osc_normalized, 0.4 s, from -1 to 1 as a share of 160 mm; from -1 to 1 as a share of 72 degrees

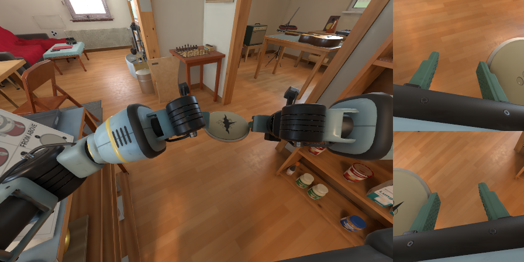R 540 -284 143, 71 -20 -67, -26 -97 1, 60. L 597 -45 142, 73 -13 -67, -19 -98 -2, 59. Base. Head -8 44. Camera 219 -10 455, 72 -10 -69, -13 -99 0

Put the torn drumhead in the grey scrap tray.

[0.000, 0.000, 0.000, 0.000, 0.000, 0.000, -0.14, 0.000, 0.000, 0.000, 0.000, 0.000, 0.000, -0.12, 0.039, -0.042, 0.012, 0.000, 0.000]
